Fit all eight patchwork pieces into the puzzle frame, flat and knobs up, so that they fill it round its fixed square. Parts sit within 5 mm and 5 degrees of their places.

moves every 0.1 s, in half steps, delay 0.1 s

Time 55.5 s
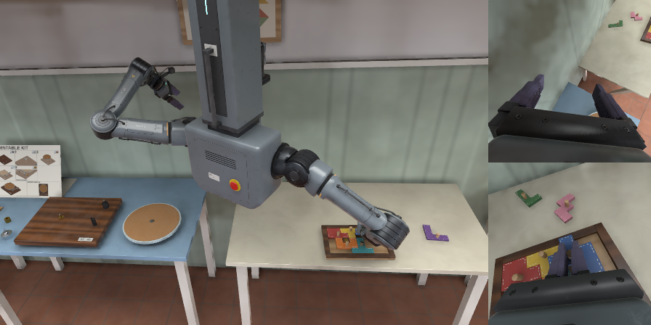C533 R623819582519562576597500476013e602723475 L412687671551577539526529408094e355668579

R500508500
hold
hold
hold
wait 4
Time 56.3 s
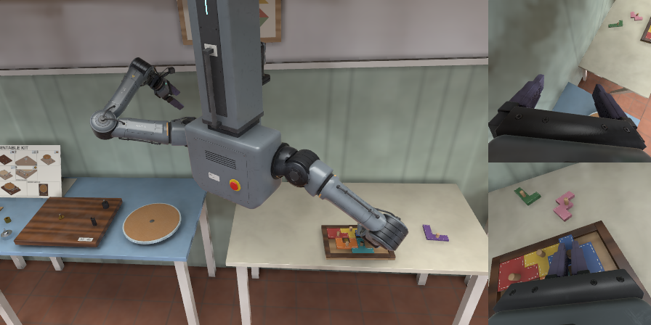C533 R623821582519562576597500475013e602724476 L412687671551577539526529408094e355668579

R500502500
R502504500
R500504500
R500506500
R500508500
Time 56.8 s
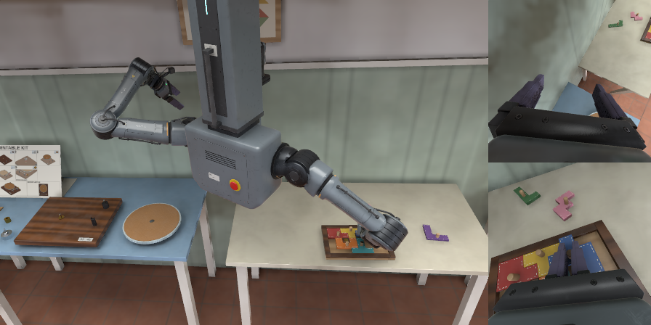C533 R623822582519562576597500475013e601725476 L412687671551577539526529408094e355668579

R500510500
R500512500
R500512500
R500510500
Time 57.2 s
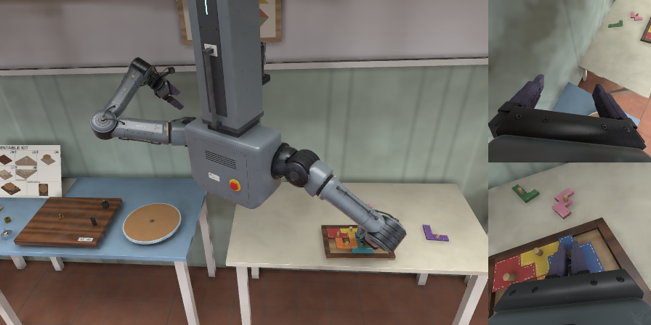C533 R623824582519562576597500475013e601727476 L412687671551577539526529408094e355668579

R500510500
R500508500
hold
hold
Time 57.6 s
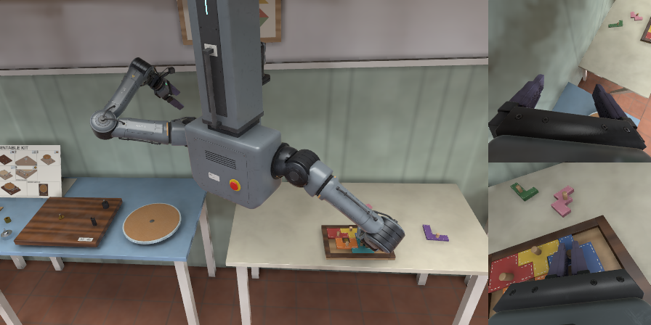C533 R623826582519561576597500475013e600728477 L412687671551577539526529408094e355668579

R500502500500500500510
hold
hold
hold
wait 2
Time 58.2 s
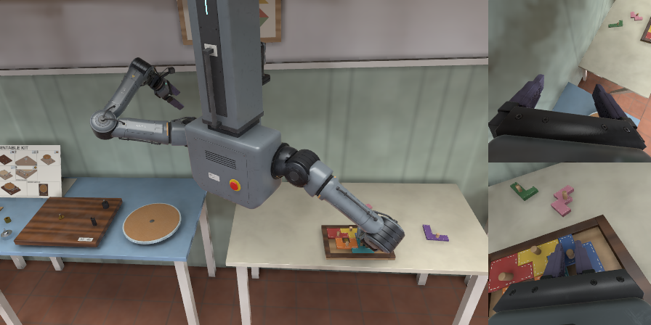C533 R623826582519562576597500475023e600728477 L412687671551577539526529408094e355668579

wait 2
R500488500
R500474500
R502460504500504500500
R504454512498510500519
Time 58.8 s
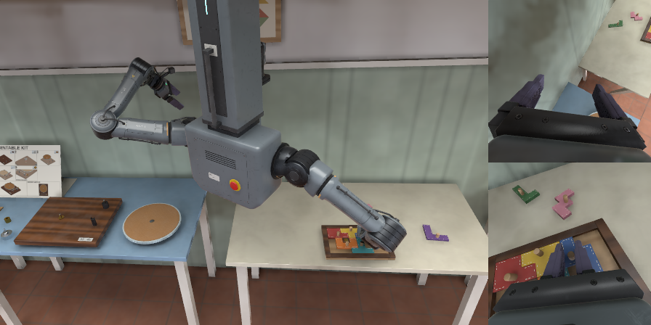C533 R624822582520562576597500475023e601726476 L412687671551577539526529408094e355668579

R508460522498518500500
R510470532498526502500
R508484542498532502500
R512494546498534500500
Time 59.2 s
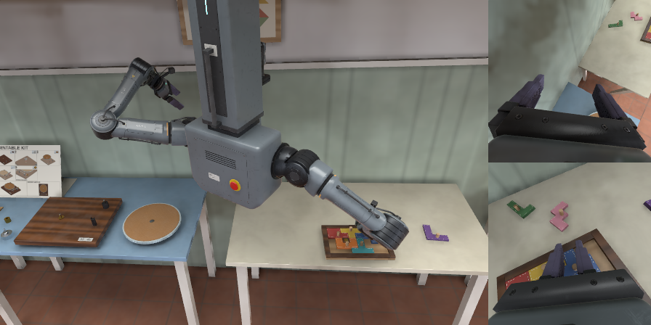C533 R625814588531563571592500460032e602724476 L412687671551577539526529408094e355668579

R512500546496536502500
R514502544496538502500
R512500546496538502500
R512500546498538502500
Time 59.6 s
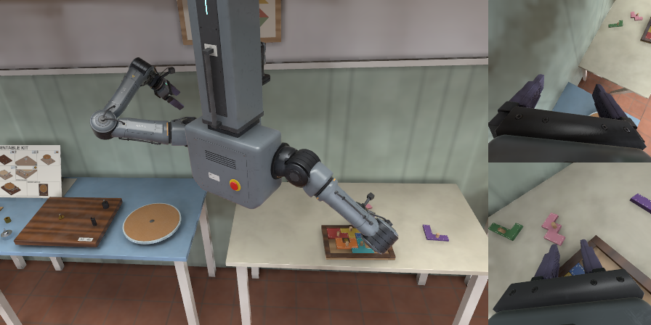C533 R628814598548565558577500436042e598736484 L412687671551577539526529408094e355668579

R514500546498538502500
R510502544496536502500
R510500544498538502500
R510500542498538502500
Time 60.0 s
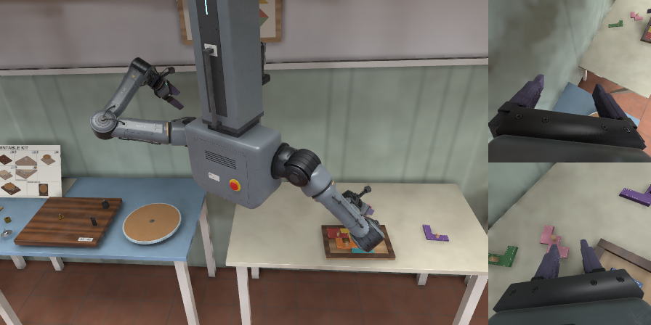C533 R631814608562567541556500417042e593748497 L412687671551577539526529408094e355668579

R508502542498536504500
R510502544498536504500
R508506542498536502500
R506512540498534502500
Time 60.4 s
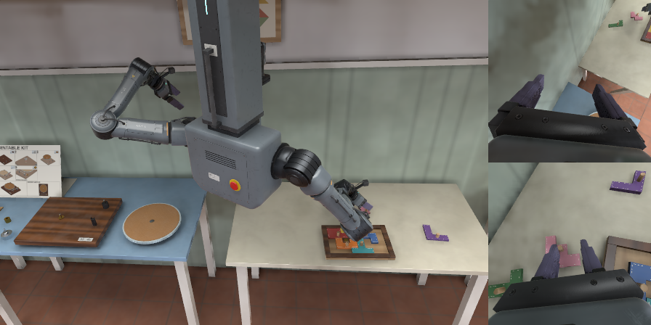C533 R633815617569569522530500405042e589754516 L412687671551577539526529408094e355668579

R504518532500528502500
R504520524500522502500
R502522514500514502500
R502518512500508500500
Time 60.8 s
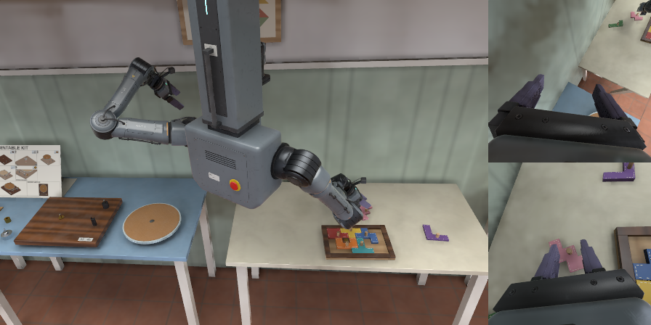C533 R634819624570571508511500401042e585755534 L412687671551577539526529408094e355668579

R502512504500504500500
R500504502500502500500
hold
hold
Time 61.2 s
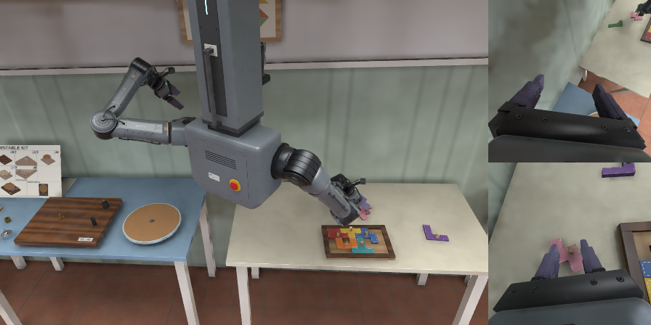C533 R634821625571571505508500400042e583755538 L412687671551577539526529408094e355668579

hold
R508512500500500500494
R512524502
R514528502
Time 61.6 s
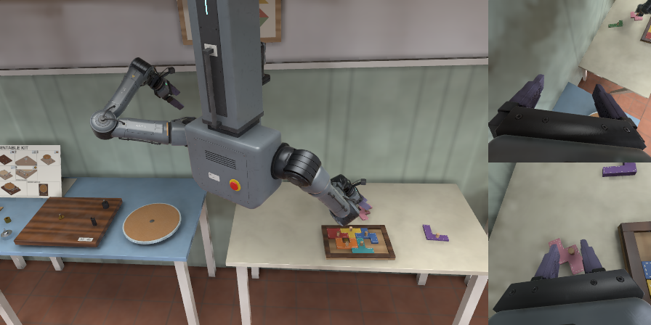C533 R635823625571571505508500400042e583755539 L412687671551577539526529408094e355668579

R512528502
R508524500
R504516500
hold
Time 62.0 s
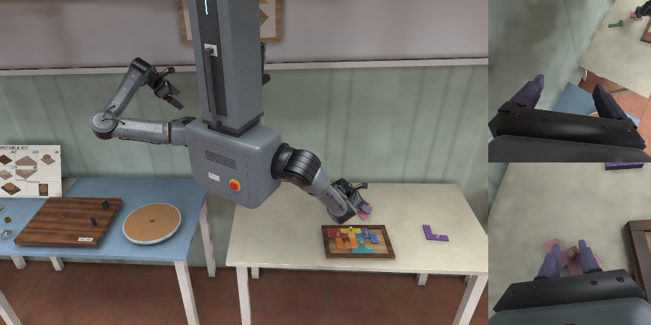C533 R638829625571571505508500400036e580756542 L412687671551577539526529408094e355668579

hold
R500500500500500500464
hold
hold
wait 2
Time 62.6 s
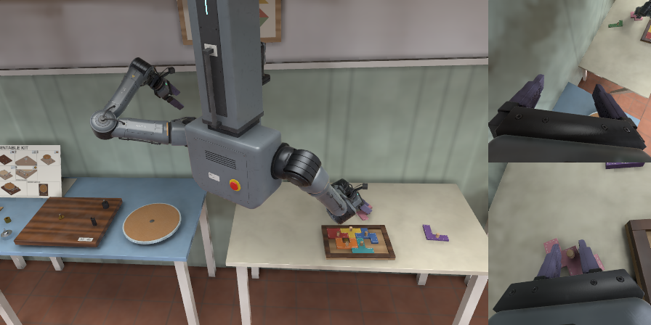C533 R638829625571571505508500400036e580756542 L412687671551577539526529408094e355668579

hold
hold
hold
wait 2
R500486500
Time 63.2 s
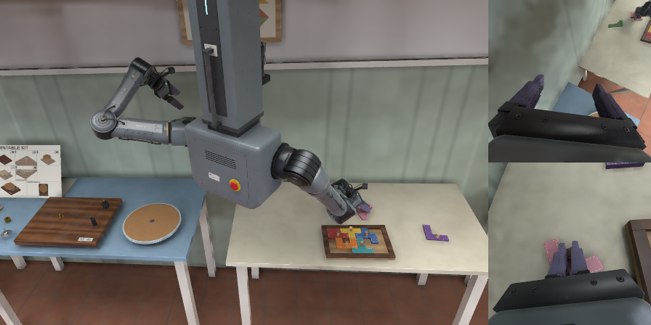C533 R638829625571571505508500400013e580756542 L412687671551577539526529408094e355668579

R500470498500498500500
R500456488500494500500
R500450478500488500500
R500456462500480500500e523502418
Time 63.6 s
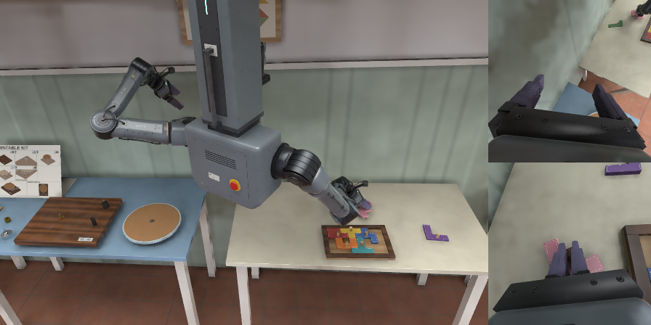C533 R637823624570571507510500400013e583755538 L412687671551577539526529408094e355668579

R498466452500472500500
R496482442500466500500
R496494440500464500500
R496500440500464500500
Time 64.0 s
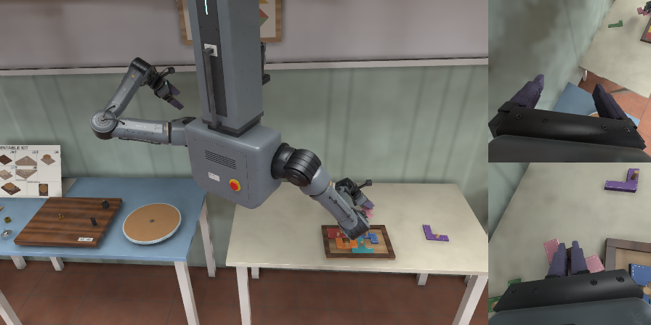C533 R637816614568571521529500404013e588755516 L412687671551577539526529408094e355668579

R494500440500464500500
R496500438500464500500
R494502438500464500500
R494502438500464500500
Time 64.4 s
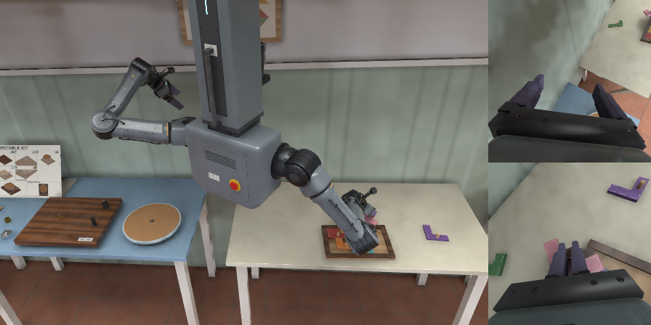C533 R636815600560571538554500416013e589750494 L412687671551577539526529408094e355668579

R492500438500464500500
R492500438500462502500
R492500438500464502500
R491500436500464500500
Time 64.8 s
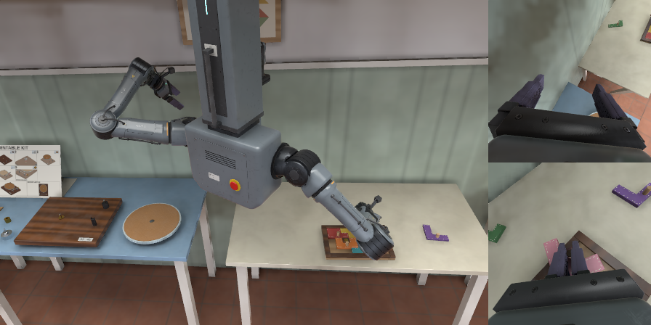C533 R634816587546571553576500435013e595736477 L412687671551577539526529408094e355668579

R492500438500464500500
R494500442500468500500
R496502450500472500500
R496508462500478500500
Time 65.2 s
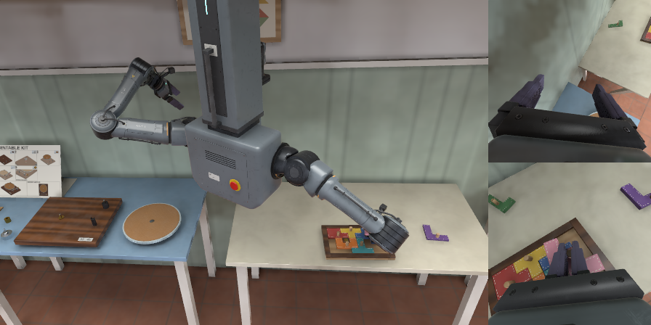C533 R632815573531571564590500457013e600719469 L412687671551577539526529408094e355668579

R496512472500484500500
R496518480500490502500
R498522488500494500500
R500520496
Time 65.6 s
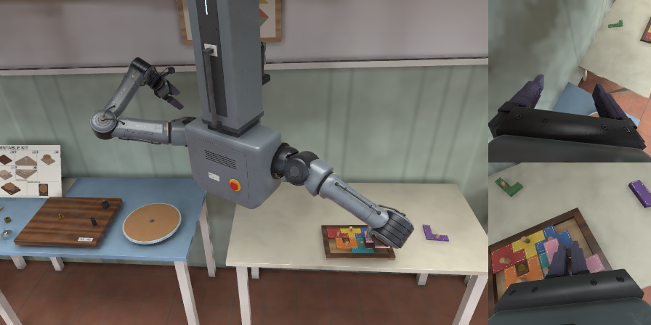C533 R631818566522571567595500469013e601714468 L412687671551577539526529408094e355668579

R500516498500498500500
hold
hold
hold
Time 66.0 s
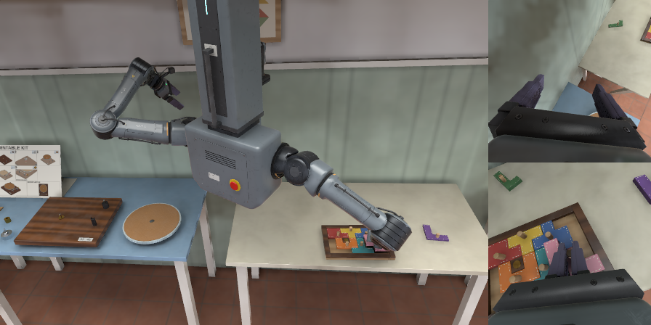C533 R631821566520571568596500471013e600717468 L412687671551577539526529408094e355668579

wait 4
R500502500
R500502500500502500500
R500502500
R500504500
R500506500
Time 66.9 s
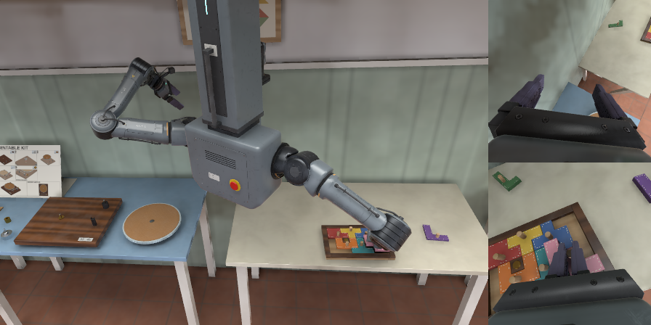C533 R631822566521571567595500470013e600718468 L412687671551577539526529408094e355668579

R498508500
R500510500e490514496
R500512500
R500512498
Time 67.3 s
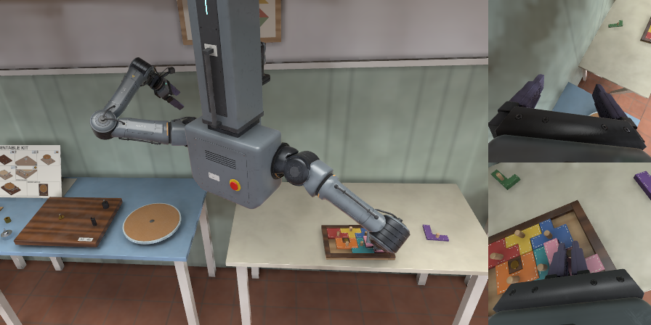C533 R631823566521571567595500470013e599720468 L412687671551577539526529408094e355668579

R502510500
R500510500
R500508500
hold
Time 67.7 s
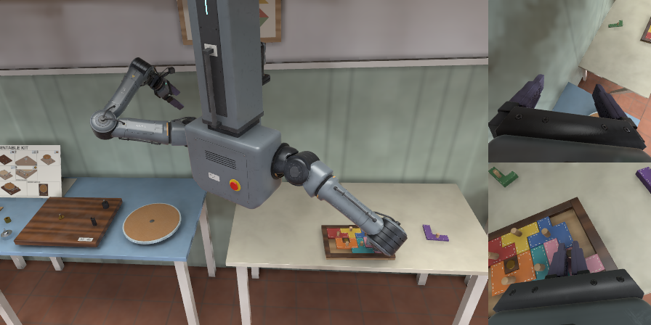C533 R631826566521571567595500470013e598722468 L412687671551577539526529408094e355668579

hold
R502502500500500500510
hold
hold
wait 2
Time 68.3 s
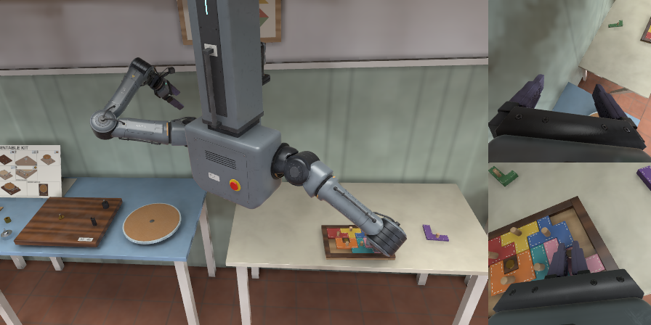C533 R631826565521571568595500470021e598723469 L412687671551577539526529408094e355668579

hold
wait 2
R500488500
R502474500
R510460502500504500500
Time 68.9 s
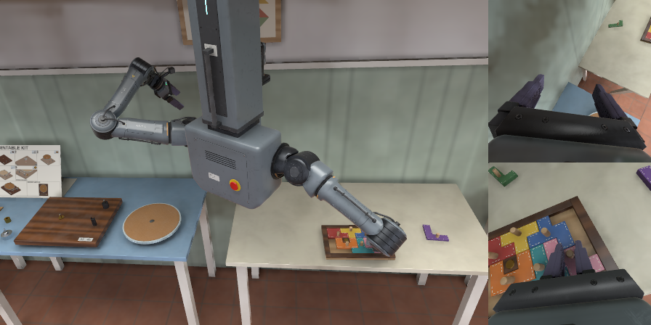C533 R631826566521571568595500470023e598722468 L412687671551577539526529408094e355668579

R522454504502508500519
R546460508502516500500
R568470509502522500500
R584482513504528498500
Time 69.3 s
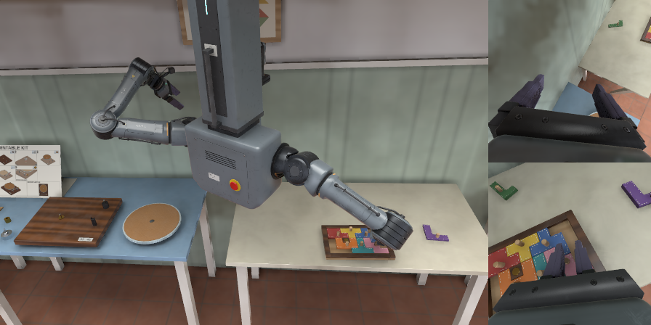C533 R636817566526570566593500464023e601715468 L412687671551577539526529408094e355668579

R594494513504532496500
R596500513504532496500
R598498513504532498500
R598498513504534498500
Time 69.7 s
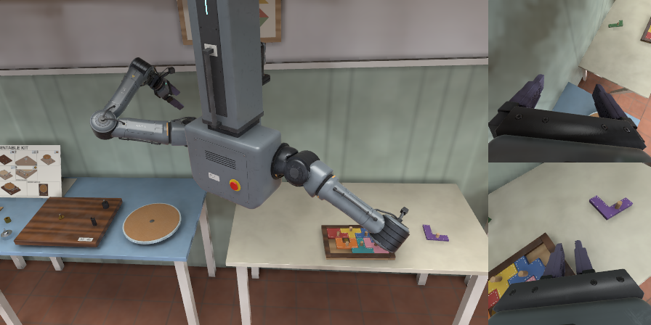C533 R656815569542568561583500444023e600722472 L412687671551577539526529408094e355668579

R596500511504534496500
R594500511502532496500
R596500511502532496500
R594504511502532496500
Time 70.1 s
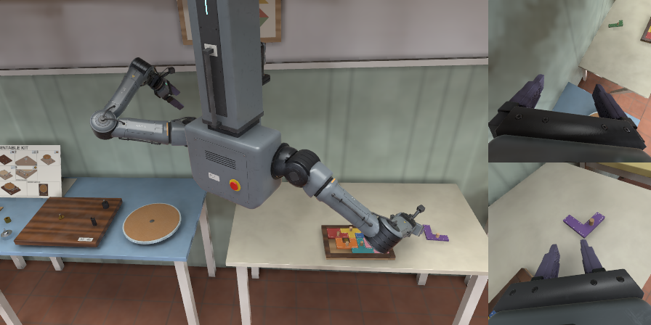C533 R678814572557565550566500425042e600733482 L412687671551577539526529408094e355668579

R586512509502532496500
R572518507502526496500
R554522506500520496500
R534522502500512496500
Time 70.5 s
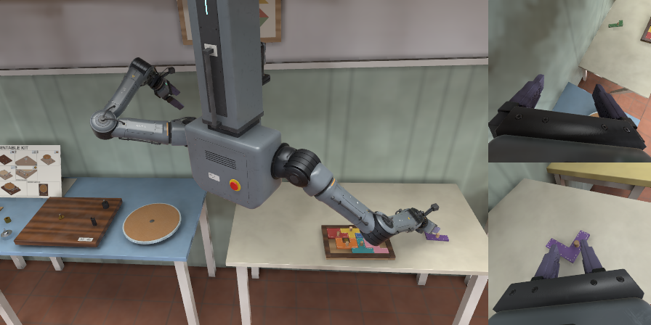C533 R697817574568563538548501412042e601741498 L412687671551577539526529408094e355668579

R520518502500508498500
R512512500
R506506500
hold
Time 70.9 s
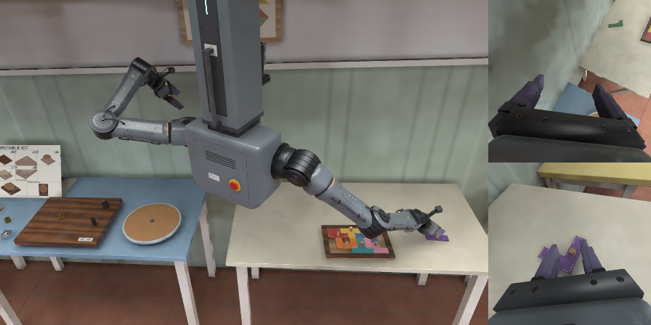C533 R703820575571562533542500409042e601743508 L412687671551577539526529408094e355668579

hold
hold
hold
R506510502500500500494
R512522504
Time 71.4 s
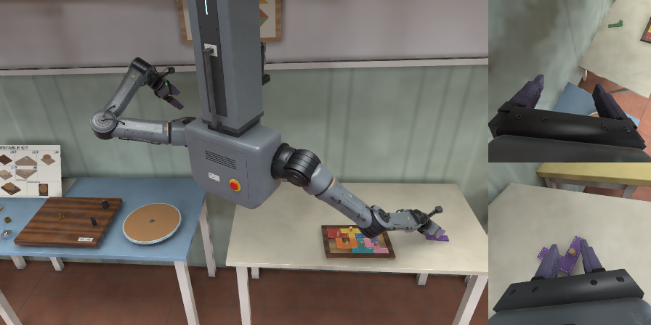C533 R703821575572562533542500409042e601743508 L412687671551577539526529408094e355668579

R514530506
R512530504
R508524504
R504516502
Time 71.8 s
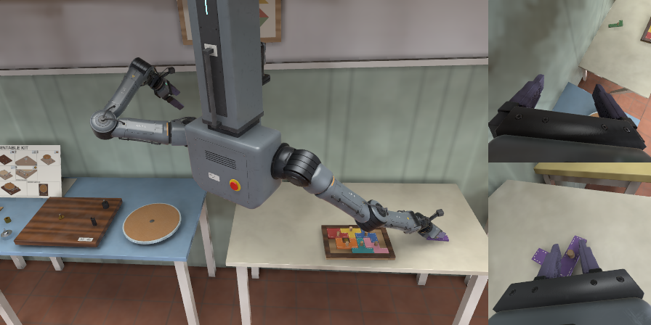C533 R705827576572562533542500409036e601744518 L412687671551577539526529408094e355668579

R500508500
hold
hold
R500500500500502500464
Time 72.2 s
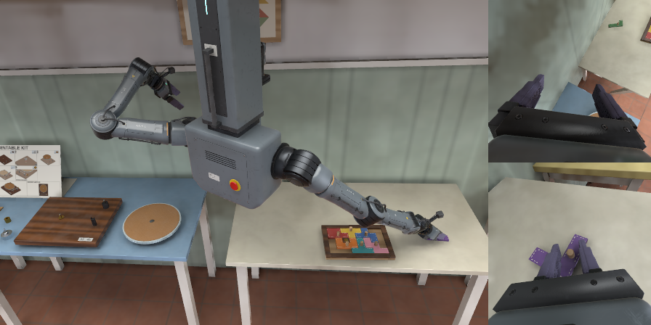C533 R706829576572562533542500409036e601743523 L412687671551577539526529408094e355668579

hold
R500500500500500500500
hold
hold
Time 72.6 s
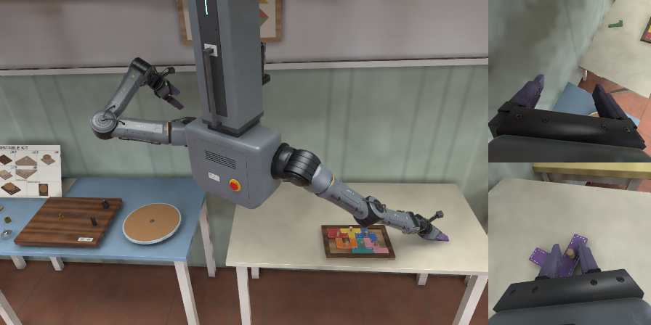C533 R706829576572562532541500409026e600744523 L412687671551577539526529408094e355668579

hold
hold
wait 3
R500488500
R496472500
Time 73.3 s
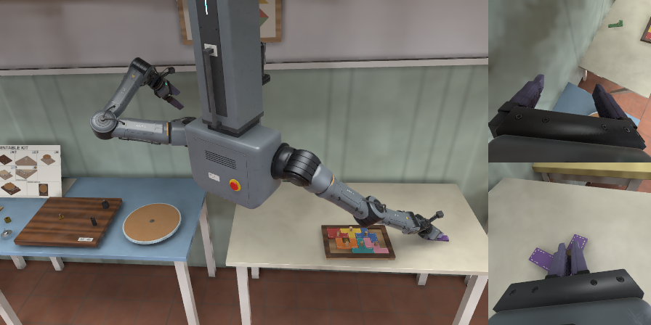C533 R706829576572562532541500409013e601744523 L412687671551577539526529408094e355668579

R482456496
R464448494500498500500
R438452488e487494394
R416464489500496500500e479492398
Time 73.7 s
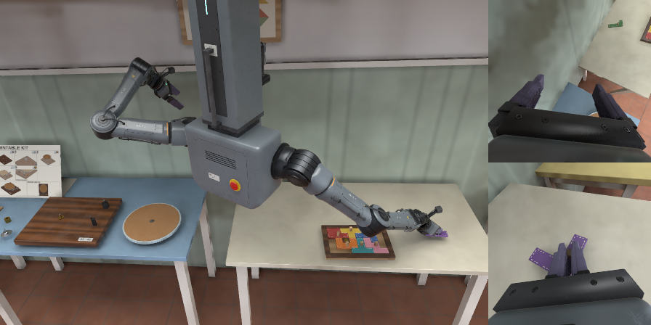C533 R702820575572562532541500409013e601743507 L412687671551577539526529408094e355668579

R398482487
R394494485502498500500
R392502483502496500500
R394502485
